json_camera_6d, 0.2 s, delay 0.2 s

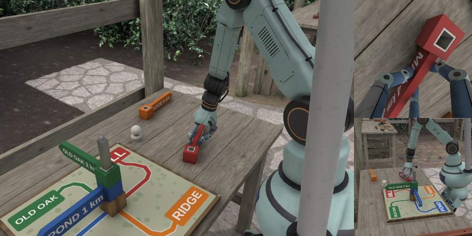R 85 89 1109, -23 85 47, -93 -34 15, 38, tips 0 -7 147, 29 22 148, -30 21 147. Base. Camera 1434, 1 -85 -52
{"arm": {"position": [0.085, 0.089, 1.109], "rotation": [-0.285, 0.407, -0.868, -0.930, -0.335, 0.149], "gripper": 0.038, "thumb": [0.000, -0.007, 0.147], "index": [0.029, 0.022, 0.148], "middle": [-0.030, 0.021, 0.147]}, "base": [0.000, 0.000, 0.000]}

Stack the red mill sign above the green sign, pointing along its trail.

{"arm": {"position": [0.081, 0.073, 1.097], "rotation": [-0.290, 0.418, -0.861, -0.930, -0.336, 0.150], "gripper": 0.022, "thumb": [0.000, 0.011, 0.136], "index": [0.026, 0.004, 0.145], "middle": [-0.025, 0.004, 0.143]}, "base": [0.000, 0.000, 0.000]}
